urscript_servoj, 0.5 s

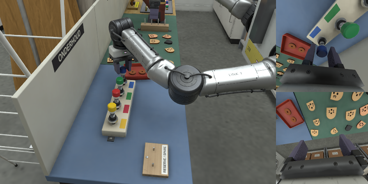R joints 112 43 -93 96 -73 100 -126, 529 -227 242, 0 0 -100, 0 -100 0, 94. L joints 80 16 -64 68 72 -108 171, 640 103 112, 0 0 -100, 83 55 0, 39. Torso joints 184. Camera 496 900 608, 8 -79 -61, -99 -10 1
servoj([1.9468, 0.7499, -1.6230, 1.6676, -1.2755, 1.7460, -2.2041]) # right
rq_move(0) # right
servoj([1.4008, 0.2808, -1.1085, 1.1921, 1.2508, -1.8827, 2.9808]) # left
rq_move(149) # left
set_torso([0.184])

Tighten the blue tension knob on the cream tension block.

servoj([1.9467, 0.7510, -1.6231, 1.6690, -1.2756, 1.7462, -2.2041]) # right
servoj([1.3370, 0.2521, -0.9878, 1.1976, 1.1447, -1.9515, 3.0046]) # left
rq_move(255) # left
